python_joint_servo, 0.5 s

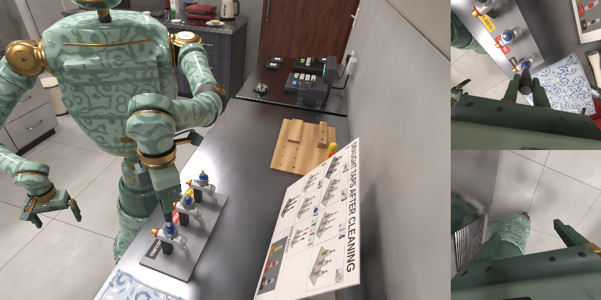R joints 18 46 -45 116 77 -109 84, 327 -250 822, 0 0 -100, 0 -100 0, 110. L joints 83 8 -51 56 119 -149 -159, 589 118 1119, 0 0 -100, 98 22 0, 26. Torso joints 392. Base. Camera 987 142 1561, -76 20 -61, 24 97 2
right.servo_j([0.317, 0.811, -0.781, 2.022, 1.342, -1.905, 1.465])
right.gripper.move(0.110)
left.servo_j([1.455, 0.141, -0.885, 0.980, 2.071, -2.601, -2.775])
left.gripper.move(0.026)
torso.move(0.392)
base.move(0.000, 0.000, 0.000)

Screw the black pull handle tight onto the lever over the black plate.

left.servo_j([1.455, 0.140, -0.884, 0.979, 2.069, -2.600, -2.779])
left.gripper.move(0.038)
